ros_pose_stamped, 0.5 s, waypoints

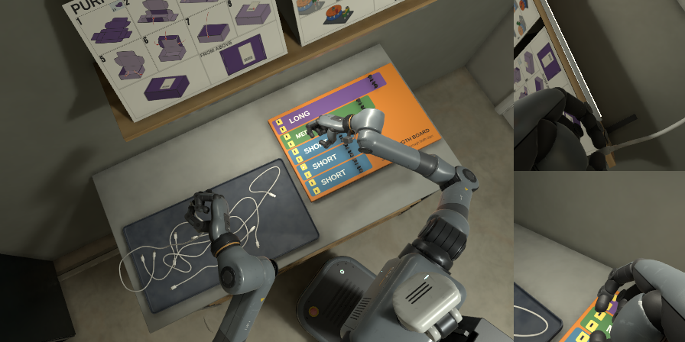R 533 -328 188, 9 49 -87, 98 -18 0, 10, tips 17 28 108, 26 64 109, 6 44 75, -13 40 67. L 614 121 578, 93 26 -28, -27 96 0, 0, tips 17 -36 106, 25 -55 109, 6 -45 64, -14 -43 56. Base. Camera 327 151 1508, 22 -19 -96, -78 -62 -5
right_pose: {position: {x: 0.5330, y: -0.3283, z: 0.1880}, orientation: {x: -0.743, y: -0.617, z: -0.198, w: 0.166}}
right_gripper: {position: 0.0100}
right_thumb: {thumb_x: 0.0174, thumb_y: 0.0276, thumb_z: 0.1075}
right_index: {index_x: 0.0255, index_y: 0.0643, index_z: 0.1087}
right_middle: {middle_x: 0.0056, middle_y: 0.0439, middle_z: 0.0754}
right_ring: {ring_x: -0.0131, ring_y: 0.0402, ring_z: 0.0666}
left_pose: {position: {x: 0.6141, y: 0.1206, z: 0.5776}, orientation: {x: -0.109, y: 0.791, z: 0.081, w: 0.596}}
left_gripper: {position: 0.0000}
left_thumb: {thumb_x: 0.0174, thumb_y: -0.0359, thumb_z: 0.1063}
left_index: {index_x: 0.0247, index_y: -0.0553, index_z: 0.1095}
left_middle: {middle_x: 0.0056, middle_y: -0.0450, middle_z: 0.0637}
left_ring: {ring_x: -0.0136, ring_y: -0.0430, ring_z: 0.0559}
base: {forward: 0.0000, left: 0.0000, turn_left: 0.000}

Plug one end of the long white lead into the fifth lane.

right_pose: {position: {x: 0.5330, y: -0.3287, z: 0.1879}, orientation: {x: -0.743, y: -0.617, z: -0.199, w: 0.166}}
right_gripper: {position: 0.0102}
right_thumb: {thumb_x: 0.0175, thumb_y: 0.0274, thumb_z: 0.1076}
right_index: {index_x: 0.0255, index_y: 0.0645, index_z: 0.1087}
right_middle: {middle_x: 0.0056, middle_y: 0.0439, middle_z: 0.0756}
right_ring: {ring_x: -0.0131, ring_y: 0.0402, ring_z: 0.0658}
left_pose: {position: {x: 0.5689, y: 0.0827, z: 0.7488}, orientation: {x: -0.084, y: 0.706, z: 0.087, w: 0.697}}
left_gripper: {position: 0.0005}
left_thumb: {thumb_x: 0.0195, thumb_y: -0.0427, thumb_z: 0.1045}
left_index: {index_x: 0.0237, index_y: -0.0433, index_z: 0.0995}
left_middle: {middle_x: 0.0056, middle_y: -0.0451, middle_z: 0.0637}
left_ring: {ring_x: -0.0135, ring_y: -0.0430, ring_z: 0.0559}
base: {forward: 0.0003, left: 0.0000, turn_left: 0.000}
